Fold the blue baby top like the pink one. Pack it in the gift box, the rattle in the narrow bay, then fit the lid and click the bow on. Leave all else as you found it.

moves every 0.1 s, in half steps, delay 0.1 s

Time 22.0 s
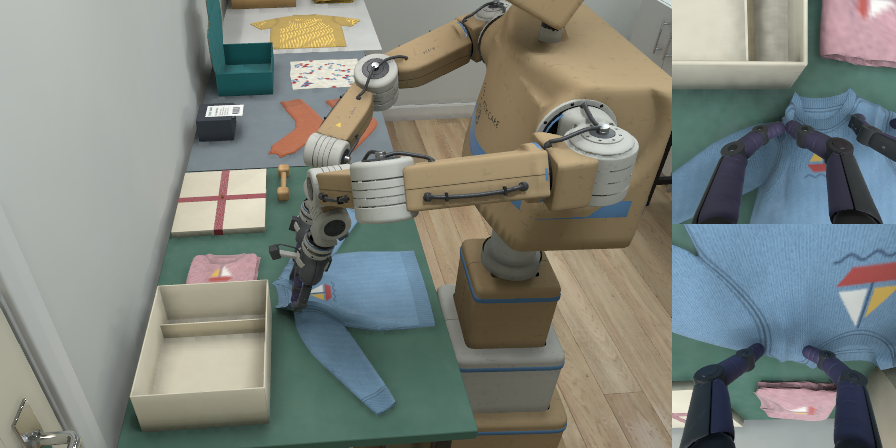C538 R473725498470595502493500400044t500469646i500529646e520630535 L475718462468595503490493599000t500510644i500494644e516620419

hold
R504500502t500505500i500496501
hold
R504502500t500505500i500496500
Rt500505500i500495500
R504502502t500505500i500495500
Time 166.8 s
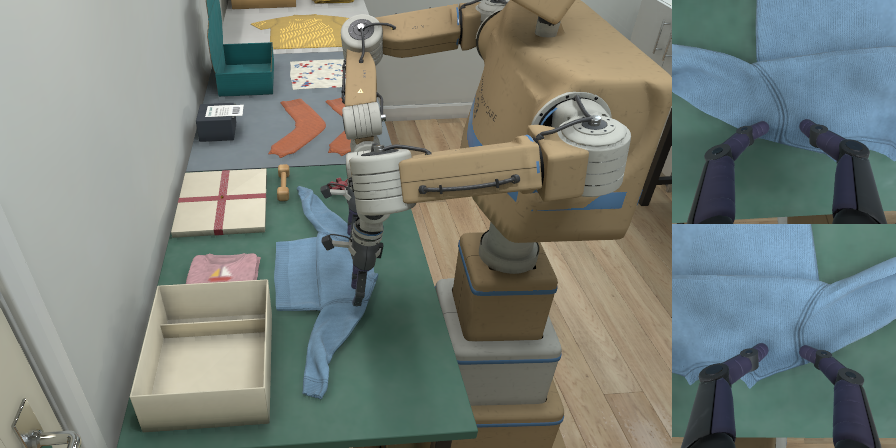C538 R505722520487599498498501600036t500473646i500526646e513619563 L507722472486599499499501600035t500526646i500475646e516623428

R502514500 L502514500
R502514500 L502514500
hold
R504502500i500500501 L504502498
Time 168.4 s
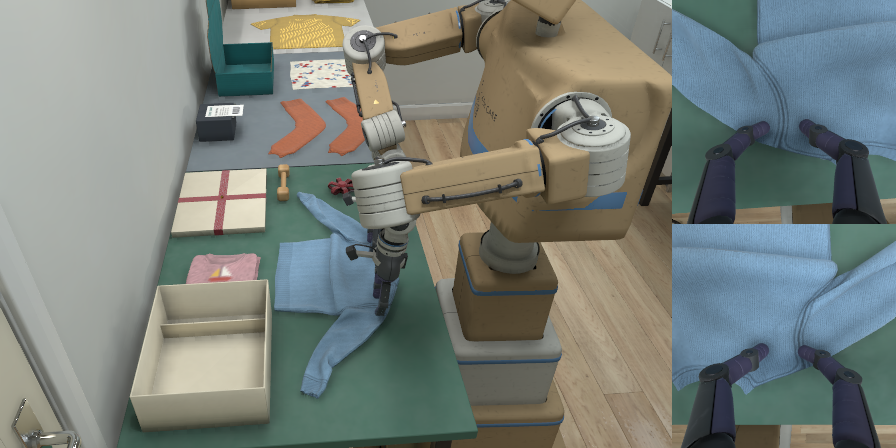C538 R518725517486599499498501600034t500474646i500524647e514624559 L519725468486599500499500600034t500526646i500475647e517627425

R530504497 L530502495
R530502497 L530502495
R532502497 L528502495
R528502499i500504502 L526502495
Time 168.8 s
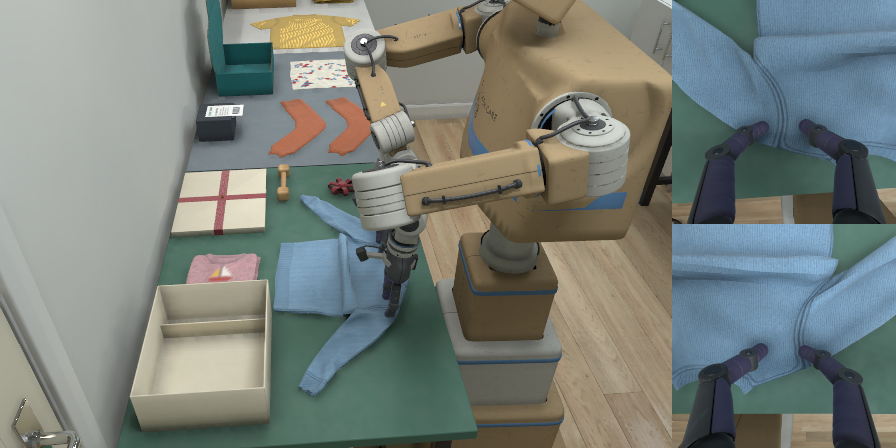C538 R523725516486599499498501600035t500473646i500525646e515625557 L524725467486599500499500600035t500526646i500475647e517628426

R520502499t500501500 L520502495
hold
Lt500500499
Ri500503501
R510502502 L508502498
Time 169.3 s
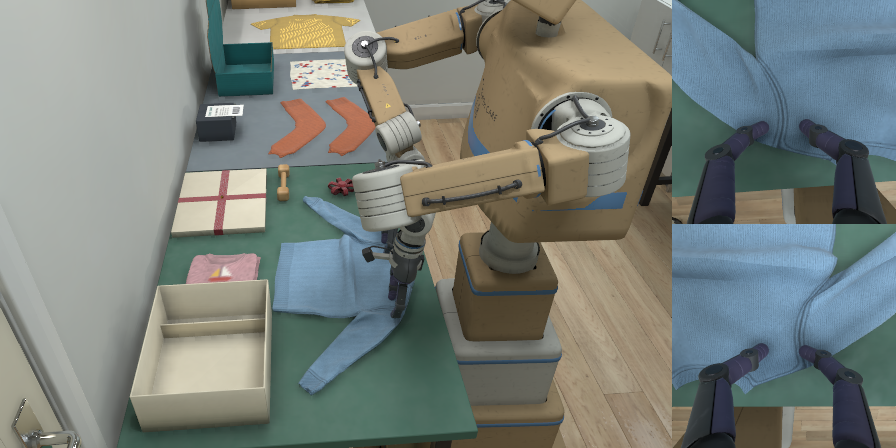C538 R526725516486599499498501600035t500474646i500525647e515626555 L526725467486599500499500600035t500526646i500475647e517628426

R534502501e502502488 L528502497
R554502502e505508478 L548500494e501506516
R544502502e505512486 L538500497i500497501
Lt500500501
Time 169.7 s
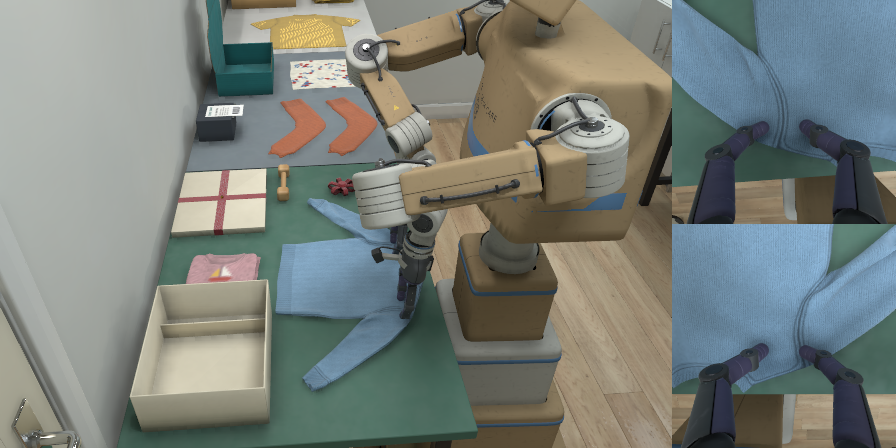C538 R533725516486599499498501600035t500474646i500525647e516627552 L532725466486599499499500600035t500526646i500474647e517629429

L506502500
hold
R504500500 L504498498
R504488500i500504501 L504488498
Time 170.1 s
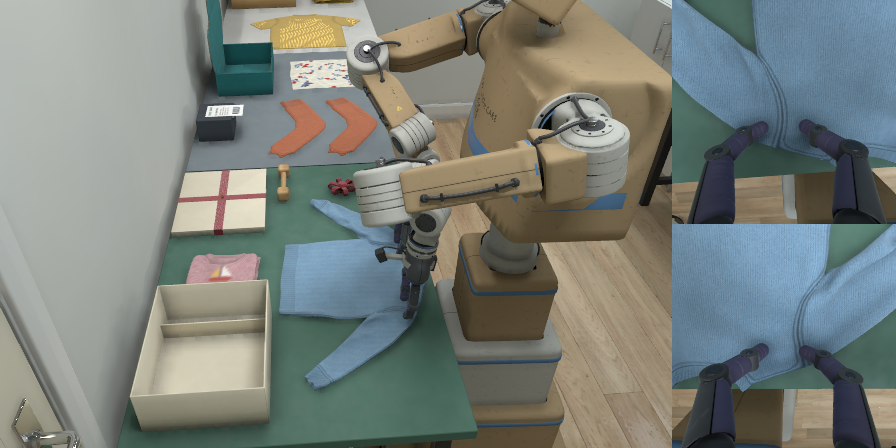C538 R533725516486599499498501600035t500474646i500525647e516627551 L533725466486599499499500600036t500526646i500474647e517629429

R502474504 L502474496i500499500
R487462516i500501500 L487460484i500501500e492452488
R473456529i500498499 L475454473e489436470
R467454533i500497499 L469454465e494444454
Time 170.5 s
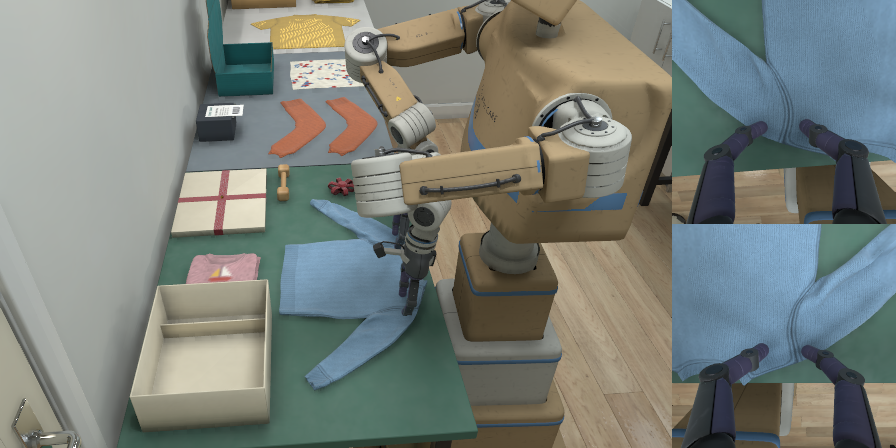C538 R531719518486599498498501600038t500474646i500528647e515623553 L531719464486599499499500600036t500526646i500473647e516624428

R463456537 L467456461e498454442
R454464552 L456462450502500500500e505462416
R444472568498500500500 L446470436504500500500e518476393
R439474576496500500500 L441474430504502500500e526480387
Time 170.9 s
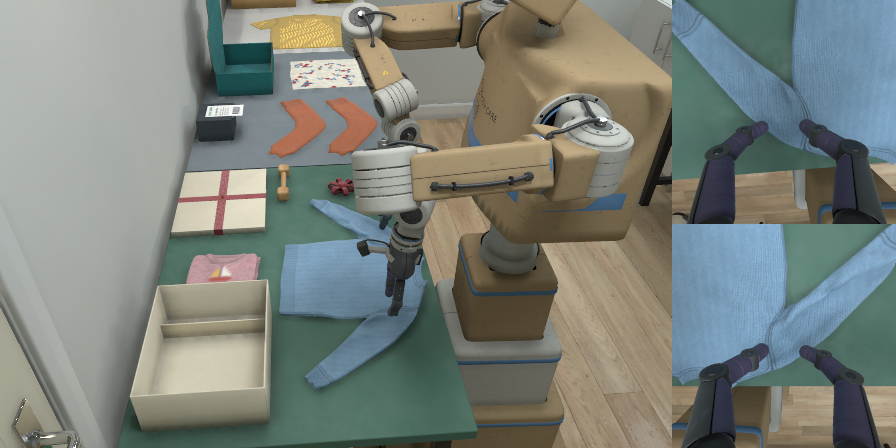C538 R522711528486599498498502600035t500474646i500526646e513614567 L522711454486599501499499600036t500526646i500474647e516614415

R437474580496500500500 L441474426504502500500
R437476578496500500500 L441474428504500502500
R443478574496500500500 L446476434504500502500
R464484547 L464484457
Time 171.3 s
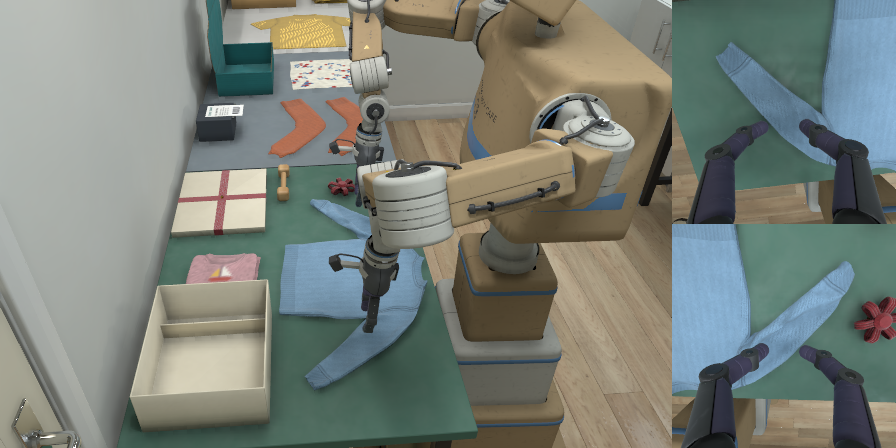C538 R507706546487599494498506600035t500474646i500526646e519607595 L508705437486599504499496600036t500526646i500474647e524608389

L489492484
R500498502500500500500
hold
hold
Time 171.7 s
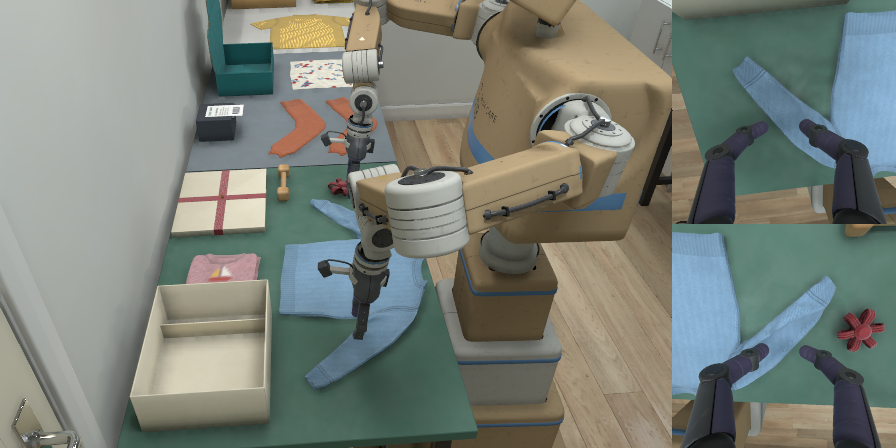C538 R505705548487599494498506600035t500474646i500526646e521607598 L506705435486599505500495600036t500526646i500474647e526608387

L496508498498512500500t500494500i500506500
L490520494498526498500
L488524492498532498500t500497499i500503499
L488524490496534500500t500495498i500508497
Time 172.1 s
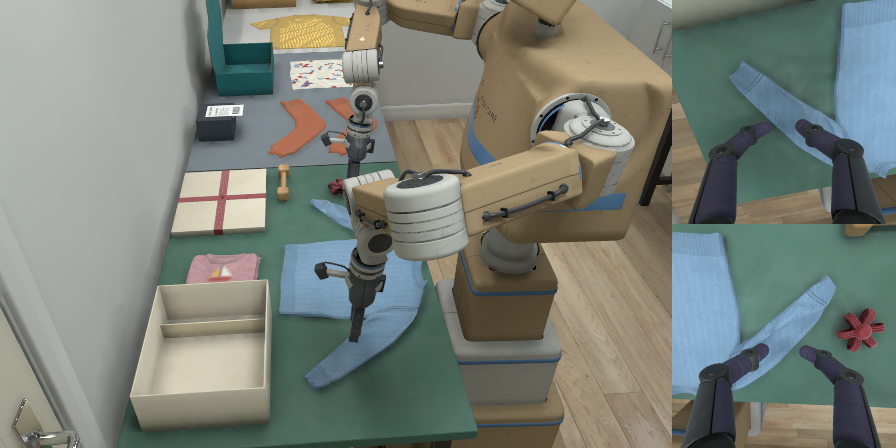C538 R505705548487599494498506600035t500474646i500526646e521607598 L504708435487599505512496599026t500521646i500478647e525609387

L488522492496532500500t500499500i500502500
L488522492498532500500
L488522492498534498500i500499501
L488524492496532498500
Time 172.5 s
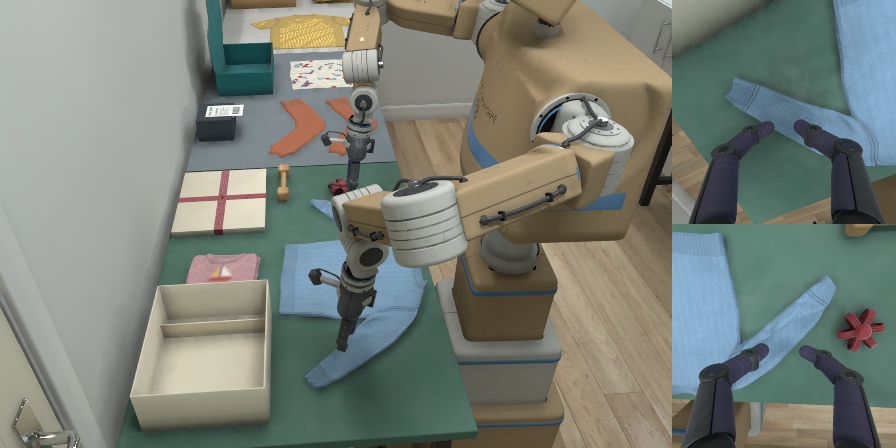C538 R505705548487599494498506600035t500474646i500526646e521607598 L501713433489599506535499594022t500520646i500481647e525612388

L488522494496532500500
L490522492498530500500
L494520494498520500500
L500518498
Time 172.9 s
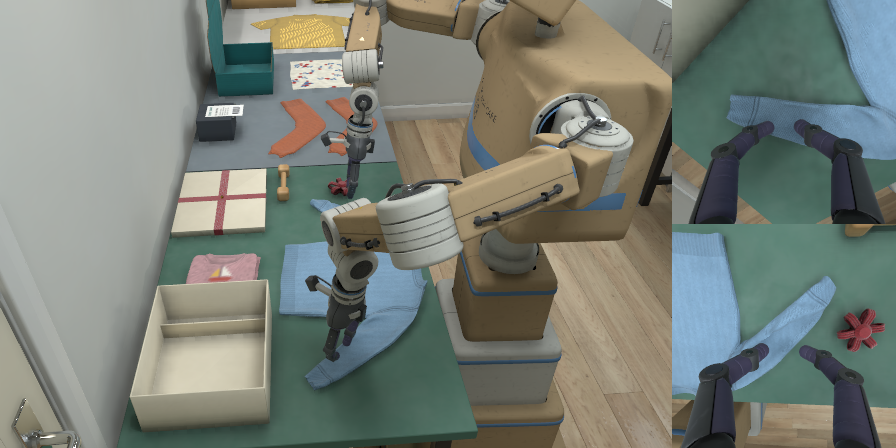C538 R505705548487599494498506600035t500474646i500526646e521607598 L498719431492600505555500583022t500520646i500481647e524614389

L502518500
L502518500
L502518500
L502516500
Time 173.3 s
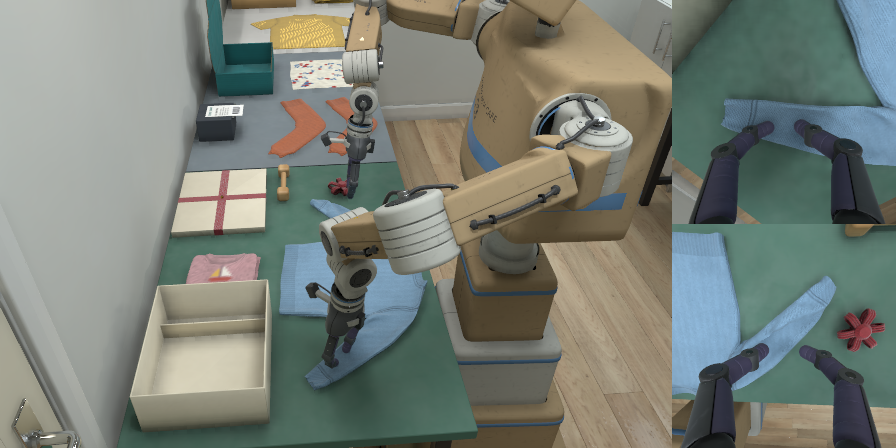C538 R505705548487599494498506600035t500474646i500526646e521607598 L498723431492600505557501582022t500520646i500481647e524617391

L502510500
hold
hold
Lt500495500i500505500
hold
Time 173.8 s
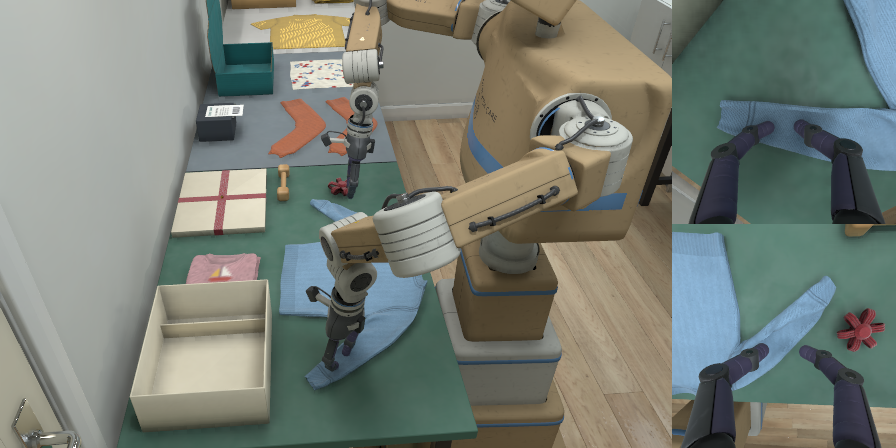C538 R505705548487599494498506600035t500474646i500526646e521607598 L498725431492600505557501582022t500520646i500481647e524619391

L502500500t500495500i500505500
Lt500495500i500505500
Lt500495500i500505500
Lt500495500i500505500
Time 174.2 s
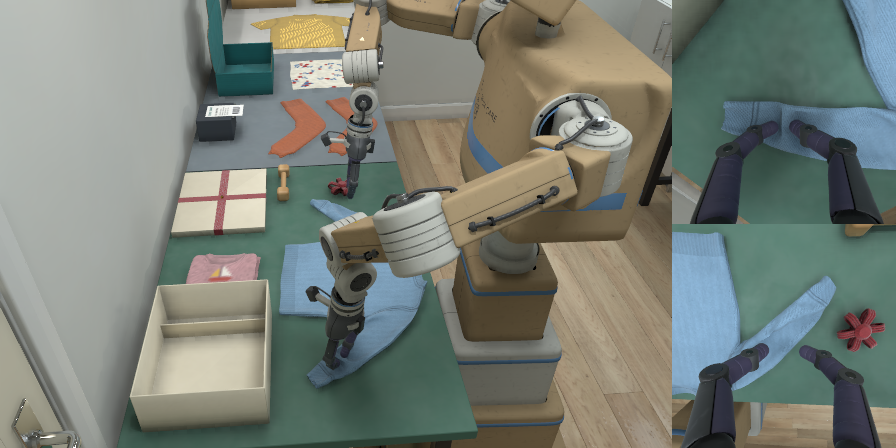C538 R505705548487599494498506600035t500474646i500526646e521607597 L498725431492600505556501583010t500514646i500487646e524619391

Lt500496500i500505500
Lt500496500i500505500
Lt500495500i500505500
Lt500495500i500505500
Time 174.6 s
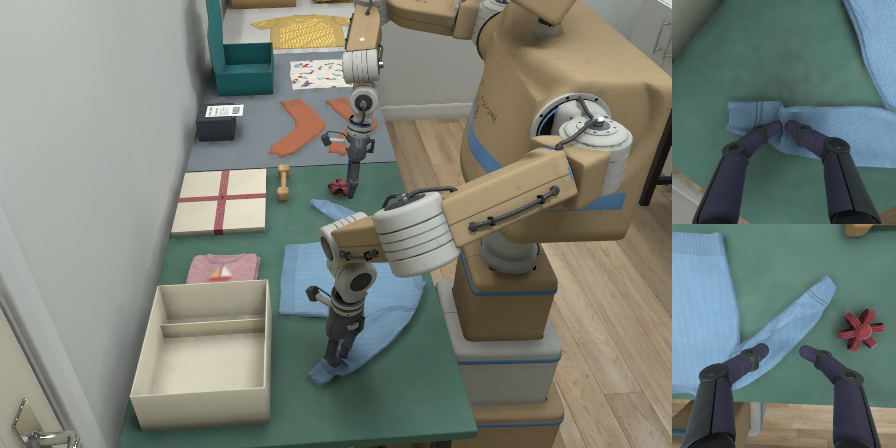C538 R505705548487599494498506600035t500474646i500526646e521607597 L498725431491600505556501583001t500509646i500491647e524619391

Lt500498499i500504499
Lt500493497i500510496
Lt500491496i500513494
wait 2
Lt500489495i500515493
Lt500484493i500522489
L502498498t500482491i500525487
hold
L502494500
L504490500
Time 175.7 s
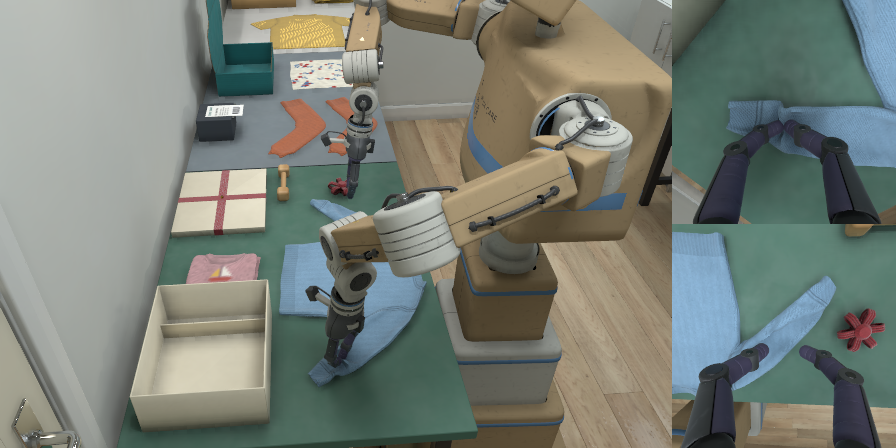C538 R505705548487599494498506600035t500474646i500526646e521607597 L498725431492600505556501583000t500508647i500492647e524619391

L502484500
L502478500
L502472500
L502470500
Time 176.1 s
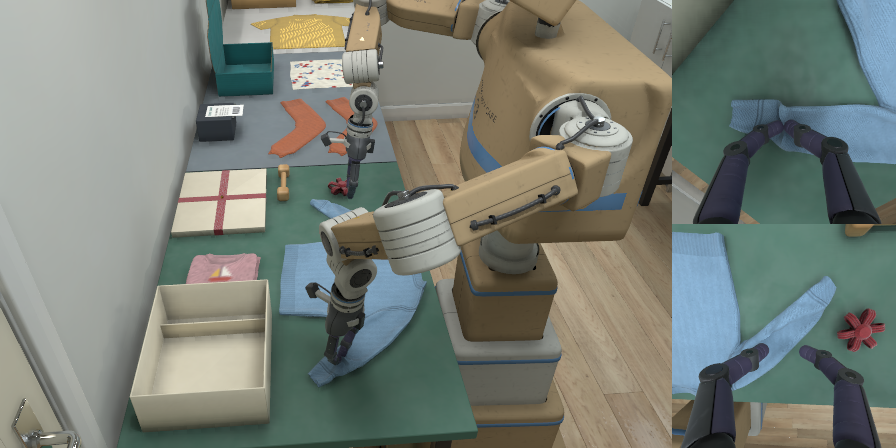C538 R505705548487599494498506600035t500474646i500526646e521607598 L498722431491600505556501583000t500508647i500492647e524617390

L502480500
hold
hold
hold
hold
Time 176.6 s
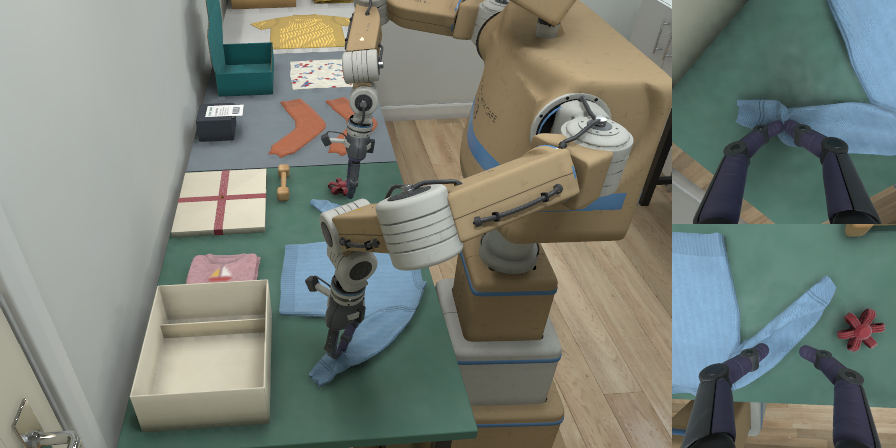C538 R505705548487599494498506600035t500474646i500526646e521607598 L498718431491600505556501583000t500508647i500492647e524614390

hold
L506470512500490504500e496480506
L513444524500480506500
R504498500 L515434527500476506500
L513438528498478506500
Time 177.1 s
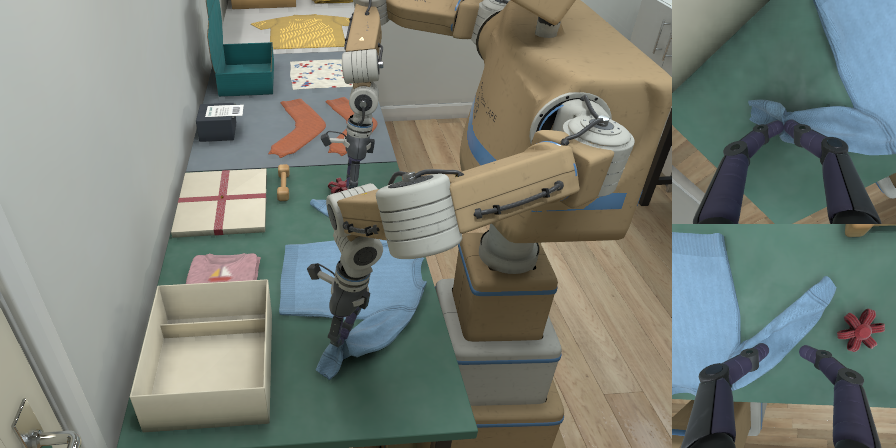C538 R505705548487599494498506600035t500474646i500526646e521607597 L499711434488599504548502587000t500508647i500492647e524610390

L511448534500478504500
L509456540504480502500
L507462542506480502500
L507464542506480502500
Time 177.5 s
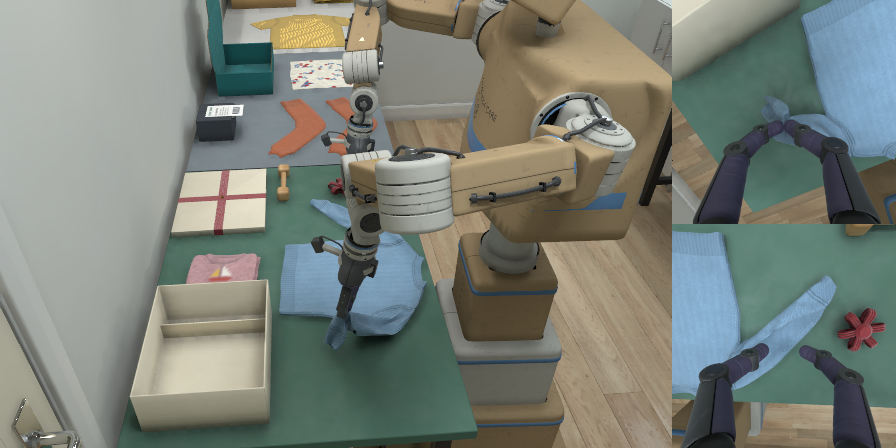C538 R505705548487599494498506600035t500474646i500526646e521607597 L501701441484599504534502594000t500508647i500492647e522604393

L509464542506480502500
L510464544506480502500
L508472552508480502500
L504482558510480500500
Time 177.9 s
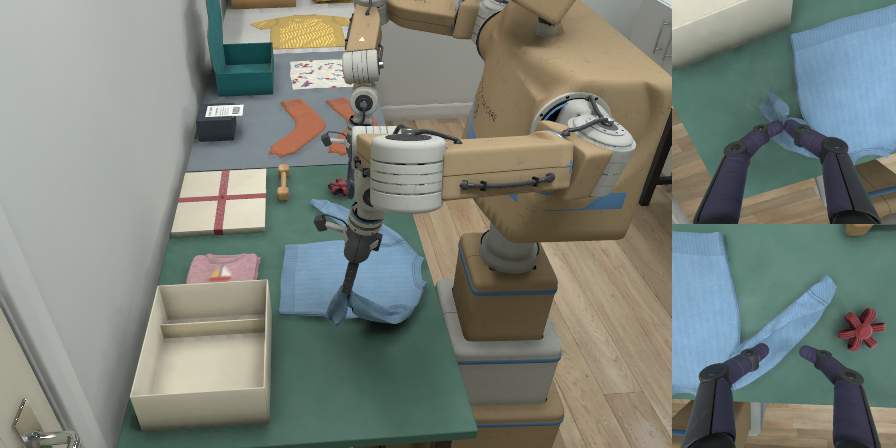C538 R505705548487599494498506600035t500474646i500526646e520607597 L503694451482598506520498598000t500508647i500492647e521601399

L502486562512480500500
L502488562512478502500
L504488560510478502500e490496544
L504488560510478502500
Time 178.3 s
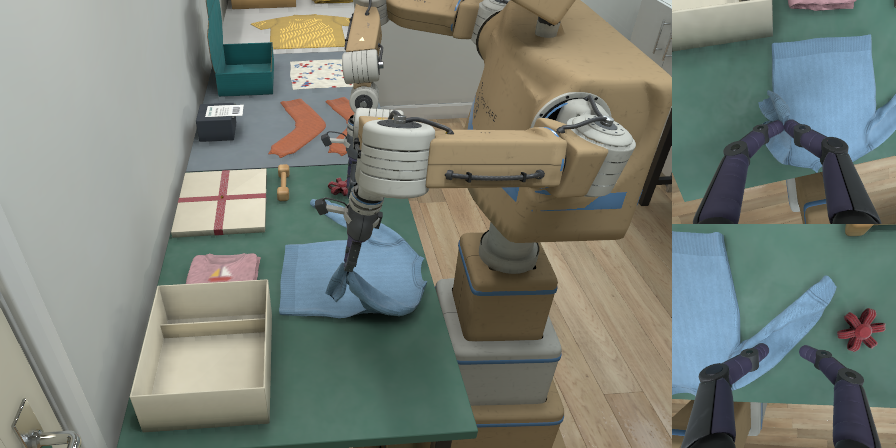C538 R505705548487599494498506600035t500474646i500526646e520607597 L503691464481598511504490599000t500508647i500492647e518600407

L502498558512480502500
L500510554512480502500
L500518552512480500500
L500518552512480500500
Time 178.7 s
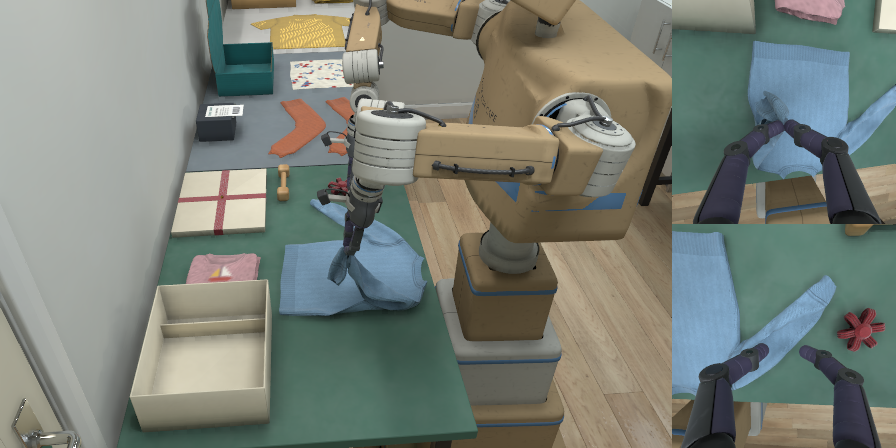C538 R505705548487599494498506600035t500474646i500526646e521607597 L502692477478596515489482598000t500508647i500493647e516602417

L502518552512482502500
L502518552512482502500
L500522544510482500500
L499526538510484498500
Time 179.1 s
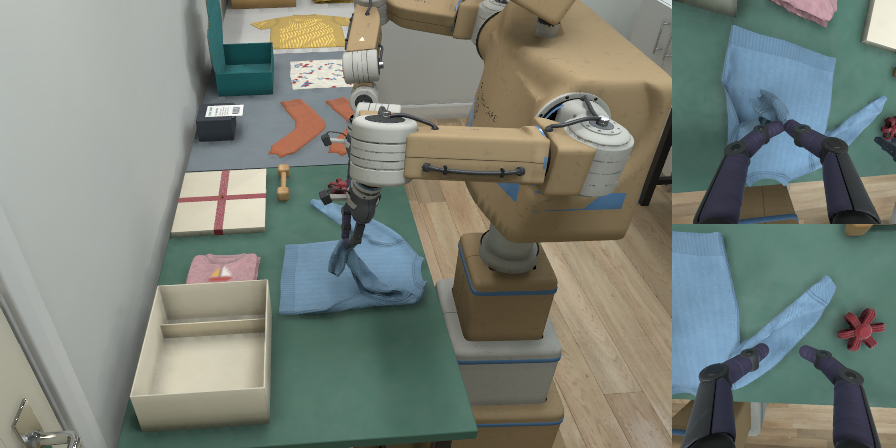C538 R505705548487599494498506600035t500474646i500526646e521607597 L502697488476595520475474593000t500508647i500493647e515607425

L499528536510484498500
L499528536510486498500
L499530536510486496500
L501526532510486498500
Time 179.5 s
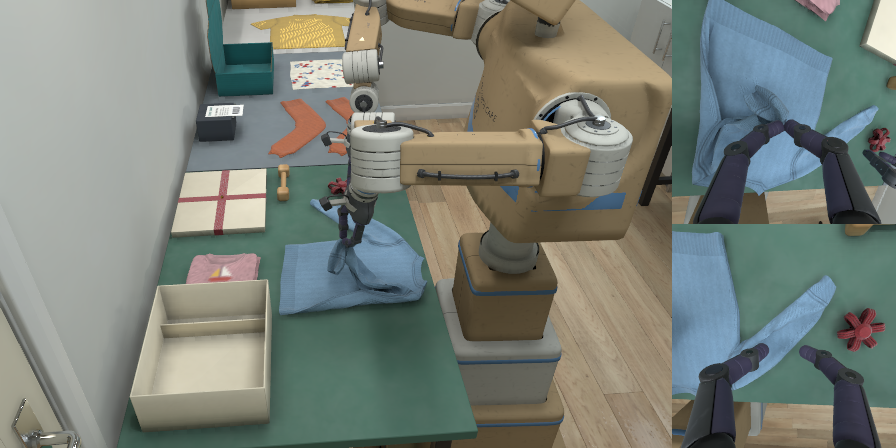C538 R505705548487599494498506600035t500474646i500526646e521607597 L501703496477594523464470588000t500508647i500493647e515614431

L501514518506490500500
L502502506
hold
hold
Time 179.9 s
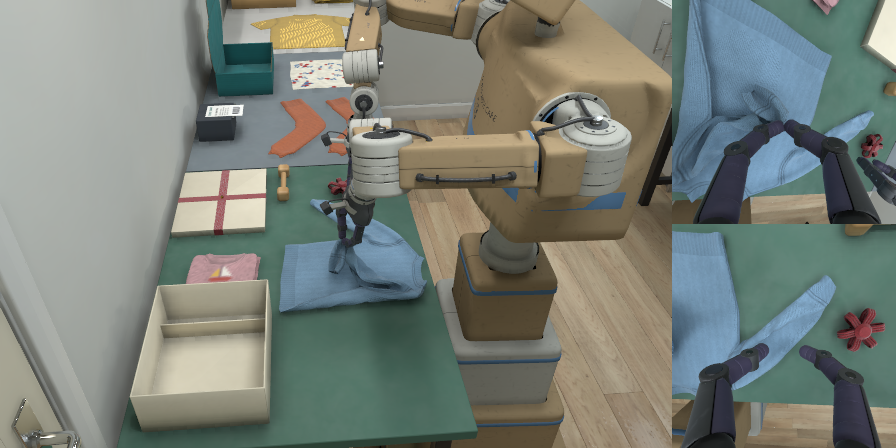C538 R505705548487599494498506600035t500474646i500526646e521607597 L501706500476594525459467585000t500508647i500493647e516618434

hold
hold
hold
L502496496
hold
hold
L502498498
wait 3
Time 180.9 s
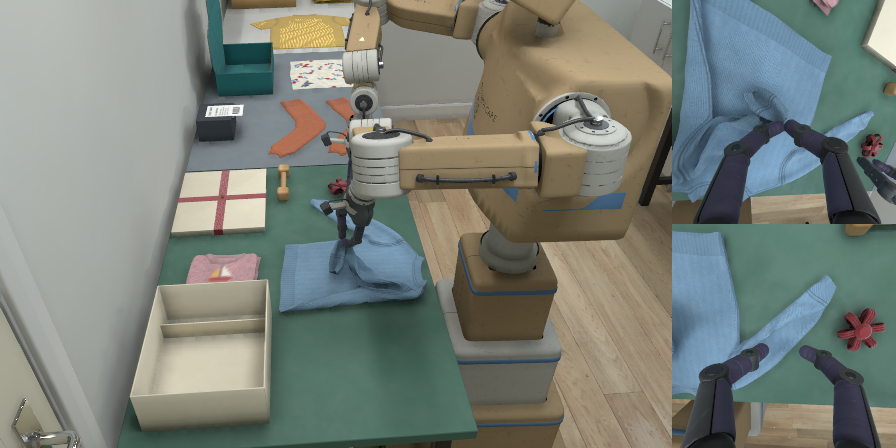C538 R505705548487599494498506600035t500474646i500526646e521607597 L501706500476594525459467585000t500508647i500493647e516618433

hold
hold
hold
hold
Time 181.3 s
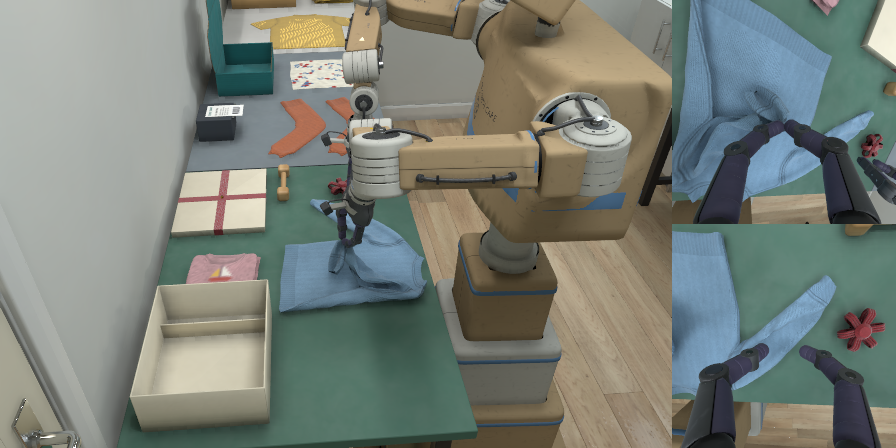C538 R505705548487599494498506600035t500474646i500526646e521607597 L501706500476594525459467585000t500508647i500493647e516618433

hold
L504508512502496498500
L507520524504494498500
L507524528504492498500
L505524528504492498500
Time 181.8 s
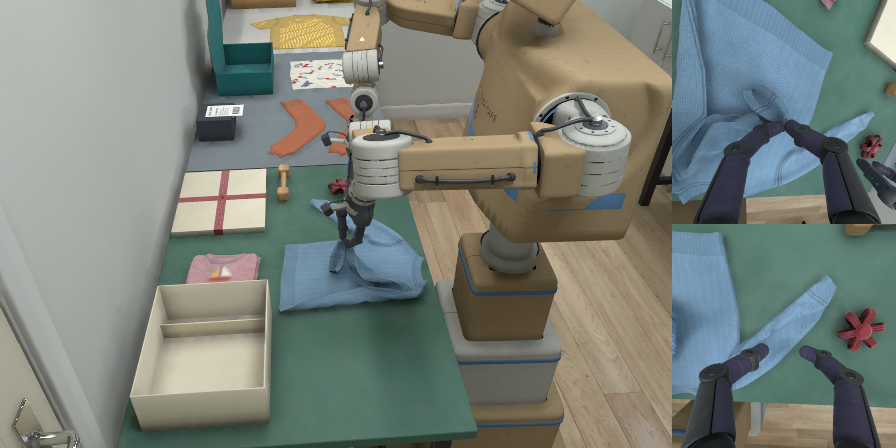C538 R505705548487599494498506600035t500474646i500526646e521607597 L502709503477594526457466584000t500508647i500492647e516621435

L505522522506492500500
L505518516506494500500
L505516516504494498500
L505516516504494498500
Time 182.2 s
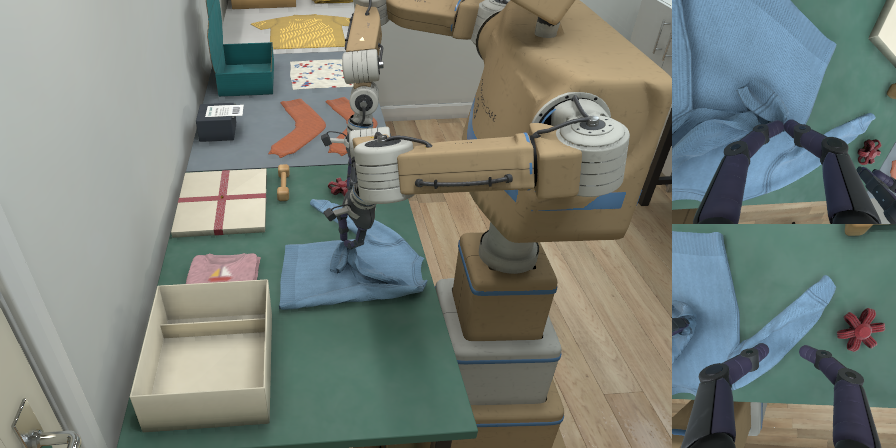C538 R505705548487599494498506600035t500474646i500526646e520607597 L502714508476593527452464580000t500508647i500492647e518625439

L504508510
hold
hold
hold
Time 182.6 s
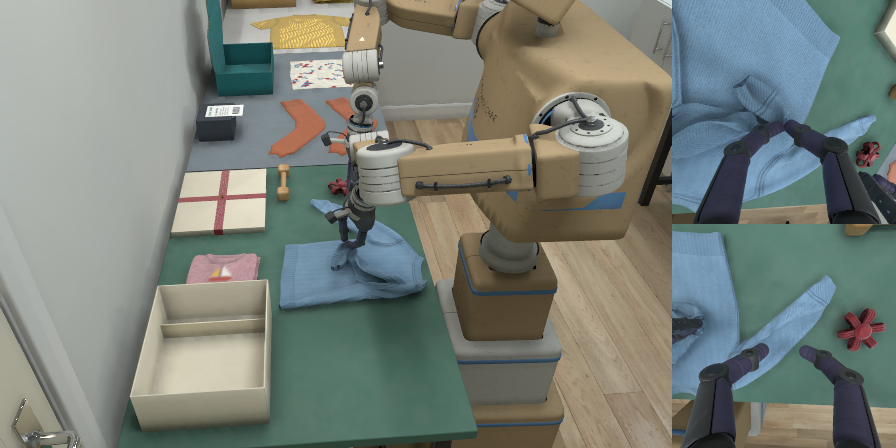C538 R505705548487599494498506600035t500474646i500526646e520607597 L503716510477593528449464578000t500508647i500492647e519628441

hold
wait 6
L498504492496498498500
L494510486492498496500
L491514484490498494500
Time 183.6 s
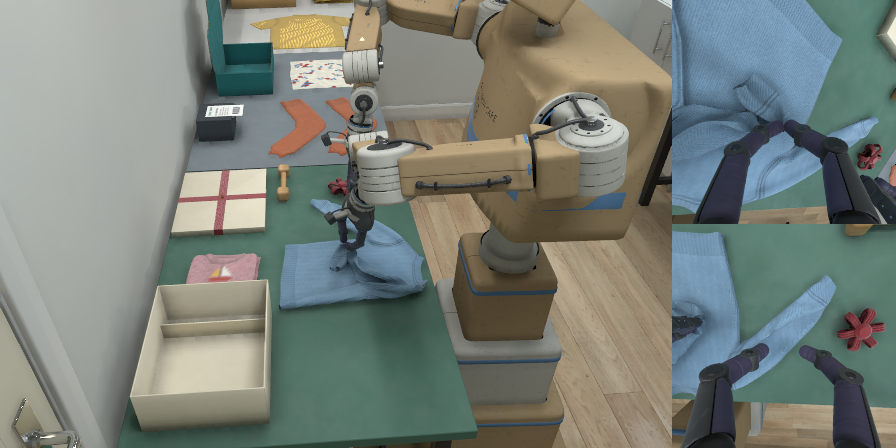C538 R505705548487599494498506600035t500474646i500526646e521607597 L502717510477594526448466578000t500508647i500492647e519628442

L491514482490498492500
L493514482490498492500
L493510484490498494500
L496506490
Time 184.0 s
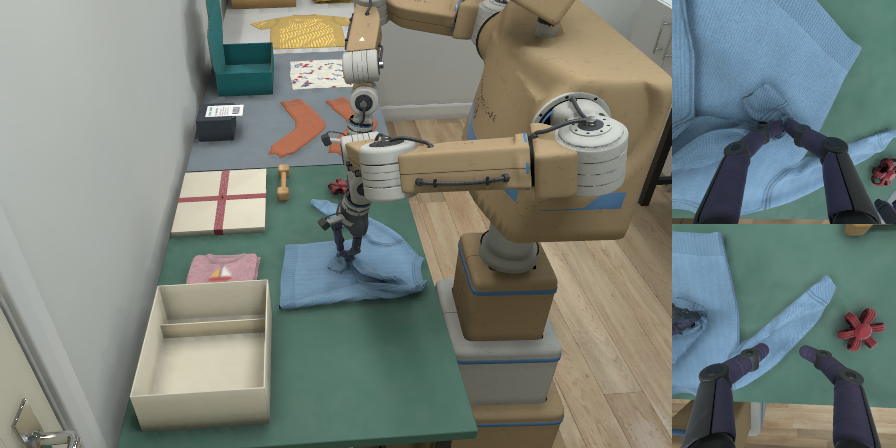C538 R505705548487599494498506600035t500474646i500526646e520607597 L500721506482597519446474580000t500508647i500492647e520628445

L500500496
hold
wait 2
L502496498t500484492i500522488
L502492498t500494496i500510494
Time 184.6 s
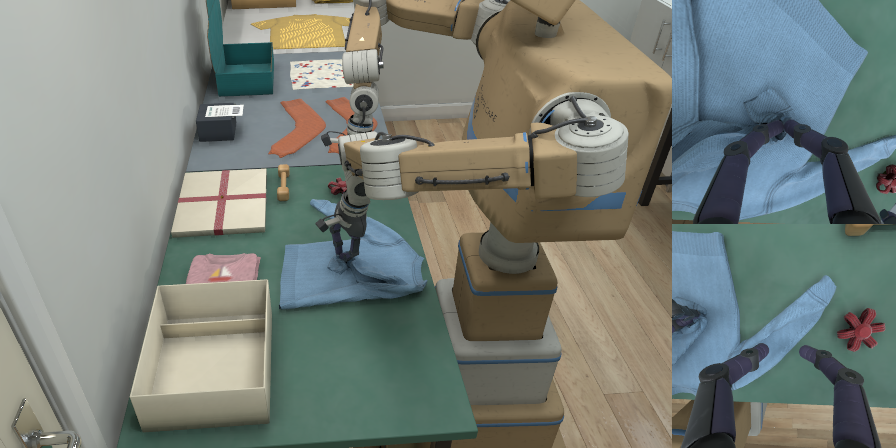C538 R505705548487599494498506600035t500474646i500526646e520607597 L499722505482597517445476580000t500508647i500492647e520628446

L502490498t500507499i500495498
L504486498t500512500i500488500
L504474494t500513500i500486500
L504464492t500507500i500491501
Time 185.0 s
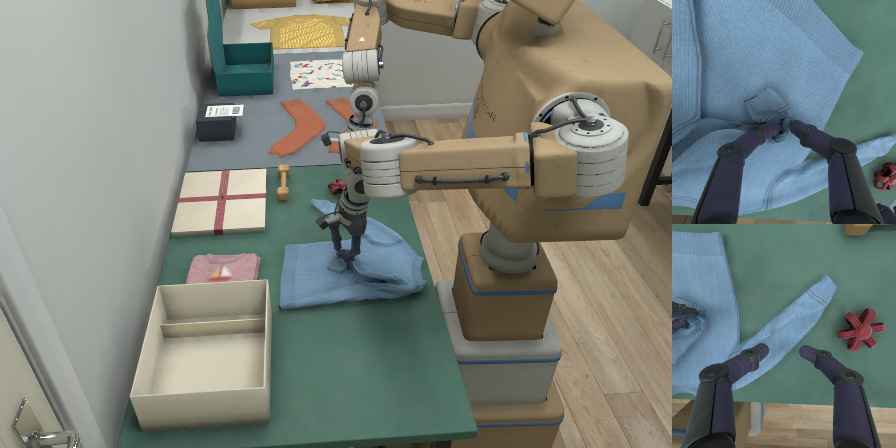C538 R505706548487599494498506600035t500474646i500526646e520607597 L499719505482597517445476580015t500517646i500486646e520628446

L506458490t500502500
L507458486498500500500
L521464467496506498500
L534470447492512498500
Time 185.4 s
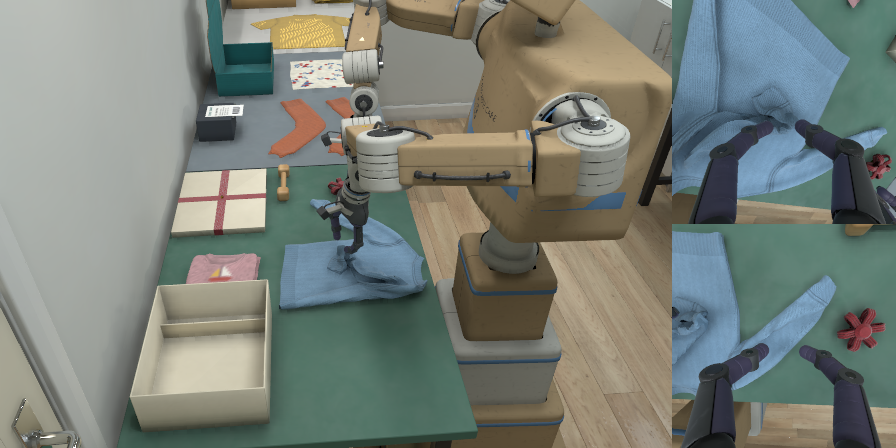C538 R505705548487599494498506600035t500474646i500526646e520607597 L501711503482597517446476581025t500521646i500480647e518623443

L540472435490514498500
L542474432490514498500
L542474432492514498500e492472454
L542476436492514496500
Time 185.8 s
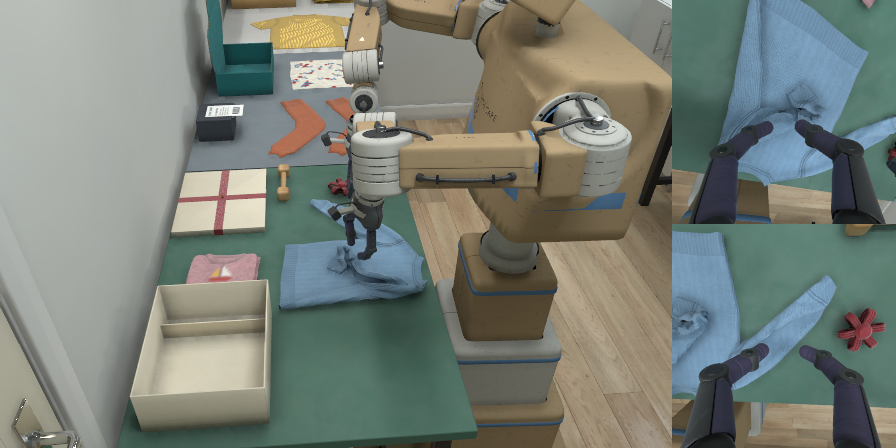C538 R505705548487599494498506600035t500474646i500526646e521607597 L509706490484598512454482587025t500521646i500480647e516618434

L527486461494508498500
L509494486
hold
L502498498498500498500
